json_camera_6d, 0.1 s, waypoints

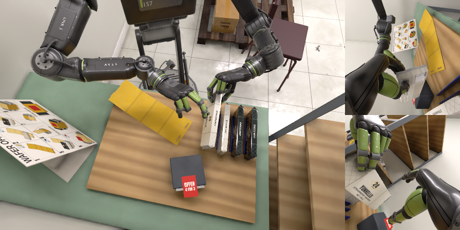R 64 -3 608, 41 87 29, 65 -6 -75, 96, tips 15 -10 124, 24 103 125, 6 104 125, -10 40 66, -21 39 59. L 161 -55 668, -33 88 34, 94 29 15, 17, tips 16 -31 124, 23 -64 125, 6 -64 125, -10 -41 57, -21 -41 52. Base. Camera 797, -2 -37 -93
{"right": {"position": [0.064, -0.003, 0.608], "rotation": [0.638, -0.494, 0.590, 0.654, -0.056, -0.754], "gripper": 0.096, "thumb": [0.015, -0.010, 0.124], "index": [0.024, 0.103, 0.125], "middle": [0.006, 0.104, 0.125], "ring": [-0.010, 0.040, 0.066], "little": [-0.021, 0.039, 0.059]}, "left": {"position": [0.161, -0.055, 0.668], "rotation": [-0.030, -0.369, 0.929, 0.945, 0.293, 0.147], "gripper": 0.017, "thumb": [0.016, -0.031, 0.124], "index": [0.023, -0.064, 0.125], "middle": [0.006, -0.064, 0.125], "ring": [-0.010, -0.041, 0.057], "little": [-0.021, -0.041, 0.052]}, "base": [0.000, 0.000, 0.000]}

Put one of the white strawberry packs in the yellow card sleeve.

{"right": {"position": [0.063, -0.003, 0.608], "rotation": [0.639, -0.489, 0.593, 0.656, -0.054, -0.752], "gripper": 0.096, "thumb": [0.015, -0.009, 0.124], "index": [0.024, 0.103, 0.125], "middle": [0.006, 0.104, 0.125], "ring": [-0.010, 0.040, 0.065], "little": [-0.021, 0.039, 0.059]}, "left": {"position": [0.154, -0.047, 0.654], "rotation": [-0.172, -0.432, 0.885, 0.844, 0.399, 0.358], "gripper": 0.003, "thumb": [0.018, -0.055, 0.114], "index": [0.021, -0.051, 0.121], "middle": [0.005, -0.052, 0.119], "ring": [-0.009, -0.041, 0.057], "little": [-0.021, -0.041, 0.051]}, "base": [0.000, 0.000, 0.000]}
